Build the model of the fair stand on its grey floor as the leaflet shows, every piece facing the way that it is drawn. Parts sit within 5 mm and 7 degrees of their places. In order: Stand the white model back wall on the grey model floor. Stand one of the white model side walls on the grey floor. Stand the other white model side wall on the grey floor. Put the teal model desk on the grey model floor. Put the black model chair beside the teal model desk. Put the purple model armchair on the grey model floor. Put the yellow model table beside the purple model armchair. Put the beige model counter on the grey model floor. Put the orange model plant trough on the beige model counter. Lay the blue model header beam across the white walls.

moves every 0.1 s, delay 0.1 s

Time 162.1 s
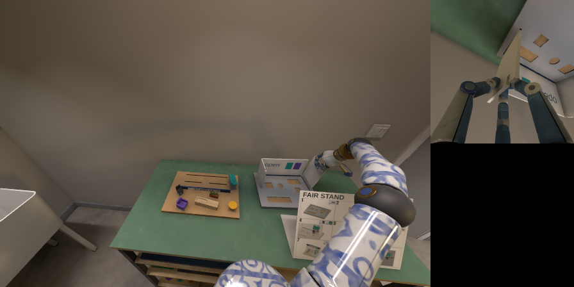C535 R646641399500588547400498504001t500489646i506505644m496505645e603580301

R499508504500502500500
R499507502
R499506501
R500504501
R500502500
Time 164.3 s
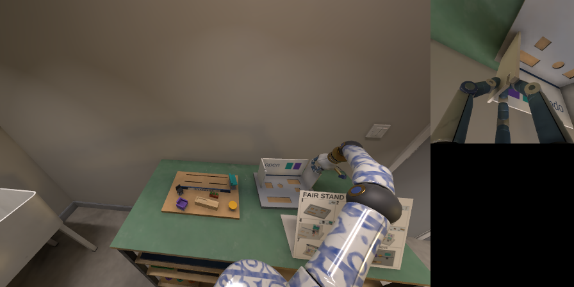C535 R646649401501591542400498506001t500489646i506505644m496505645e601586307

R498503504497500499500
R498502502
R499501501499500499500
hold
R500501501
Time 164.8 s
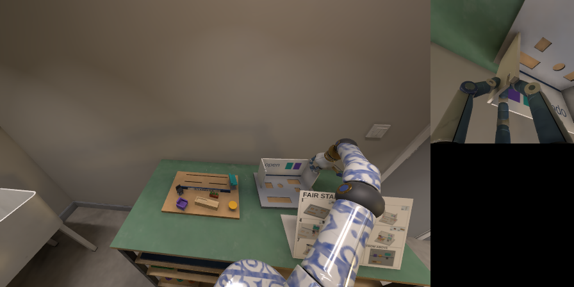C535 R645650402502592538400500506001t500489646i506505644m496505645e600588310

hold
R500501500
hold
Rt500518489i481488485m520486483
Rt500506497i493496496m507495495
Rt500499500i501500500m499500500
Rt500499500i501501500m499501500
Rt500499500i501501500m499501500
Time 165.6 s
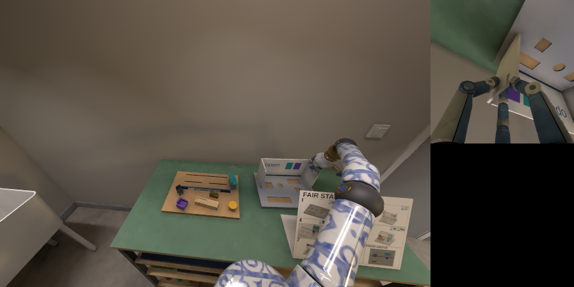C535 R645650402503592538400500506005t500486646i508506645m494506646e600588310

Rt500499500i501501500m499501500
Rt500495500i504502500m494503500
Rt500494500i506502501m490504500
Ri506502502m490503501
Rt500499500m494501501
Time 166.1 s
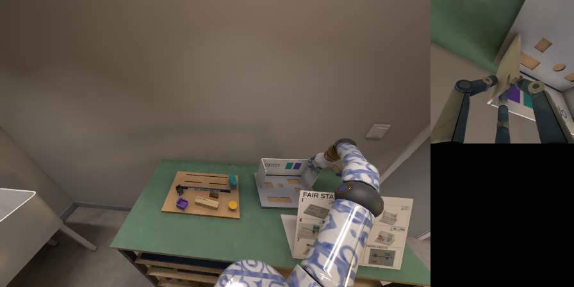C535 R645650402503592538400500506016t500481646i512508645m488509645e600588310

Ri503501501
hold
hold
Ri501501500
hold
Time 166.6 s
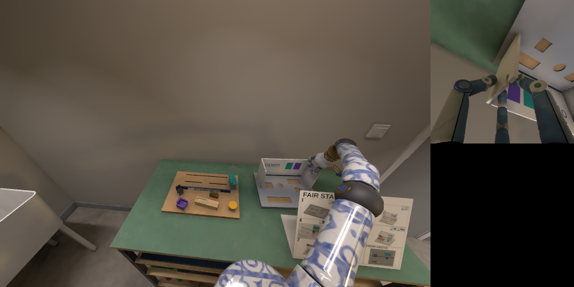C535 R645650402503592538400500506022t500481646i516509646m484509646e600588310

hold
hold
hold
hold
hold
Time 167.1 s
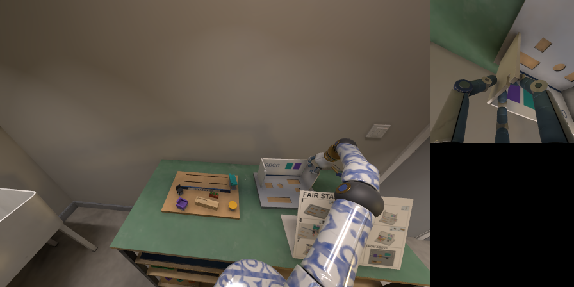C535 R645650402503592538400500506022t500481646i517510646m484509646e600588310

R500495500t500495500i504502500m495503500
R500490500t500490500i509505500m491505500
R500485500t500485500i513508500m486508500
R499481500t500483500i516509500m485509500
R496477500t500482500i516509500m484509500
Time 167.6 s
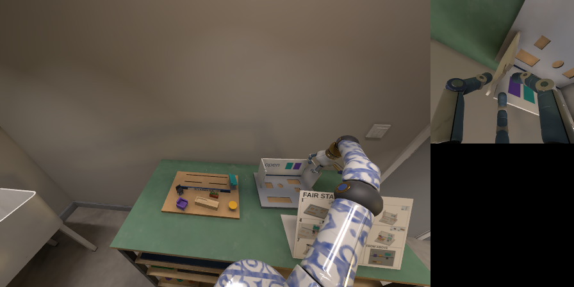C535 R645644402503592538400500506051t500466647i529517647m471517646e599587310

R491475500t500485500i514508500m486508500
R477477500498498501500
R461482499496497502500
R449487500496497503500
R443492499495496503500
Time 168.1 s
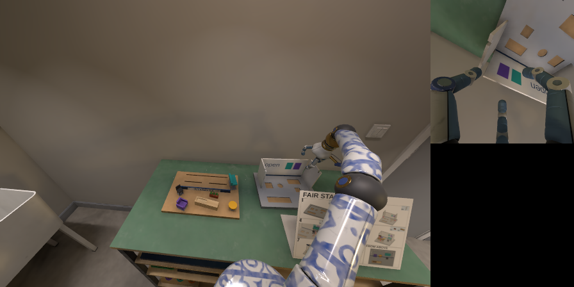C535 R632634402500594535400499504081t500451647i542524647m458524646e595579309

R441495499495495503500
R440498499495496504500
R440499498495496504500
R440500499495495504500
R440502499495496504500
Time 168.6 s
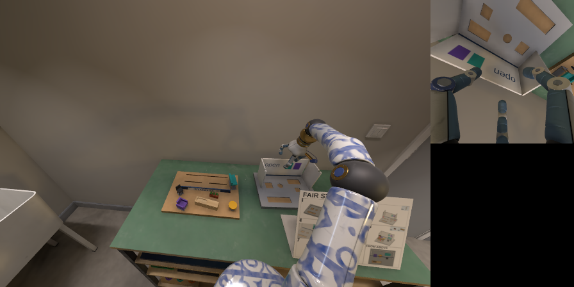C535 R599632401492596527400493497082t500451647i542524647m458524646e584565306

R440504499495496504500
R441505499495496504500
R441506499495496504500
R442508499495496504500
R443511498495496505500
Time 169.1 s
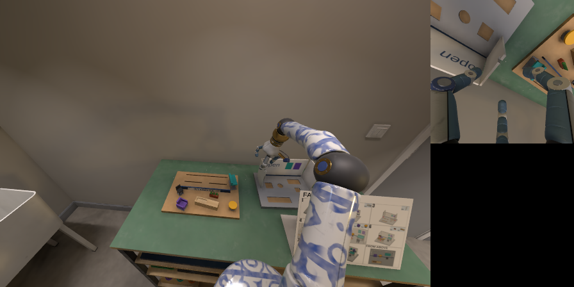C535 R563636400484597516402485490082t500451647i542524647m458524646e571561310

R444514499496496505500e490506512
R444517499496496504500
R447522499496497504500
R451526499497497504500
R465529499498498503500
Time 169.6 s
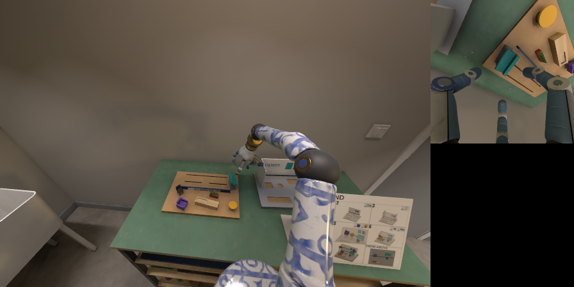C535 R533647399476597507404477485082t500451647i542524647m458524646e564566318

R479530499498499503500
R491523499499499502500
R497514500
R500506500
hold
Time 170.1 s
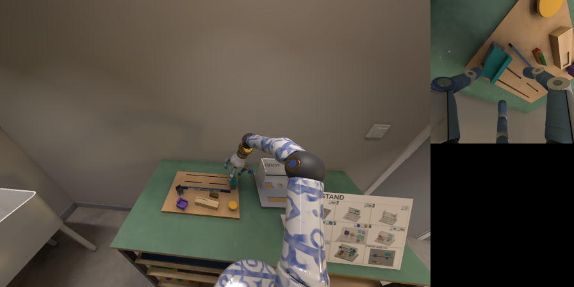C535 R527658398473596505405474484082t500451647i542524647m458524646e563571322

hold
R500500499
hold
hold
R501502500500501499500
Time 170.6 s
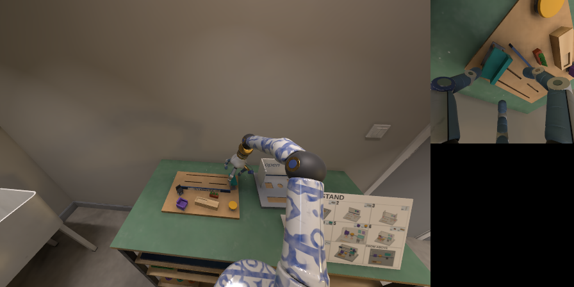C535 R527658398473596505405474484082t500451647i542524647m458524646e563571322

R502505499
R503511498500501499500
R504516498500502499500
R502517499
R501516499
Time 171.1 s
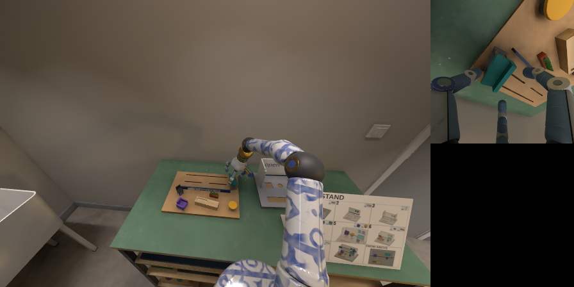C535 R528665398475597505404476486082t500451647i542524647m458524646e564572323

R500512500
R500507500
R500503500
hold
hold
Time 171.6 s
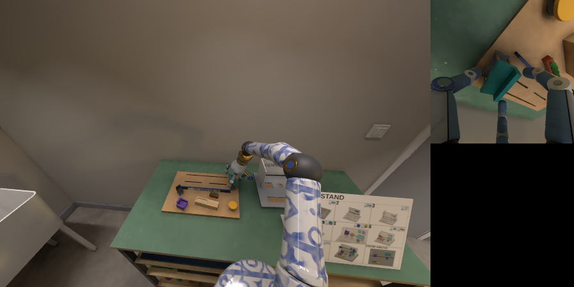C535 R528669398475597505404476486082t500451647i542524647m458524646e564574324

Rt500503500i498499500m502499500
Rt500505500i496498500m504497500
Rt500505500
Rt500505500i496498500m504498500
Rt500505500i496497500m504498500
Rt500505500i496497500m504498500
Rt500505500i496497500m504498500
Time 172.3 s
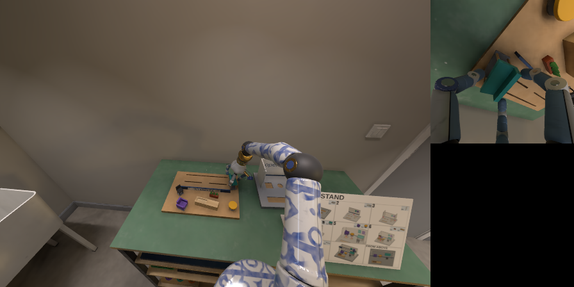C535 R528669398475597505404476486068t500459647i537521647m463521646e564574324

Rt500505500i496498500m504498500
Rt500505500i495498500m504498500
Rt500505500i495498500m504497500
Rt500500499i496497500m504497500
Rt500499500i496497500m504497500
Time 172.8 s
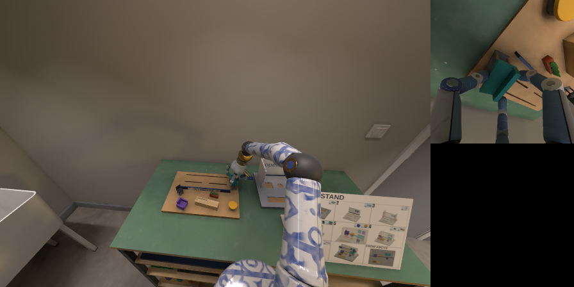C535 R528669398475597506404476486057t500464647i531519647m468519647e564574324

Ri496496500m504497500
Ri496497500m504497500
Ri495497500m504497500
Ri495497500m505497500
Ri495496500m505497500
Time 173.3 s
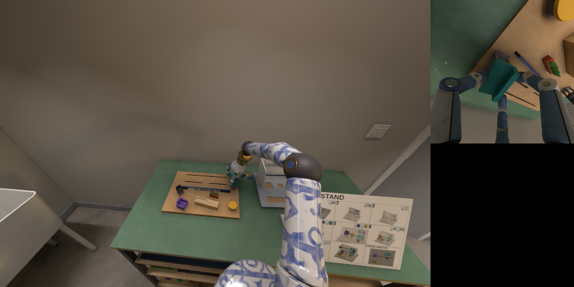C535 R528669398475597506404476486051t500462647i526516647m473516647e564574324

Ri495496499m505496499
Ri494496499m505496499
Ri494496499m505496499
Ri495496499
Ri495496500m504496500
